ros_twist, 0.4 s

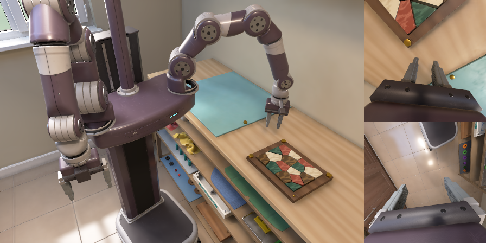R 248 -301 1067, 0 0 -100, 26 96 0, 94. L 321 496 942, 1 1 -100, -84 -54 -1, 36. Base. Camera 777 -367 1645, -63 48 -60, 62 78 -2

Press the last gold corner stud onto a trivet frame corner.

right_twist: {linear: {x: -0.001, y: 0.000, z: 0.000}, angular: {x: 0.00, y: 0.00, z: 0.00}}
right_gripper: {position: 0.094}
left_twist: {linear: {x: -0.268, y: -0.008, z: -0.036}, angular: {x: 0.00, y: 0.00, z: -1.22}}
left_gripper: {position: 0.036}
cmd_vel: {linear: {x: 0.000, y: 0.000}, angular: {z: 0.000}}
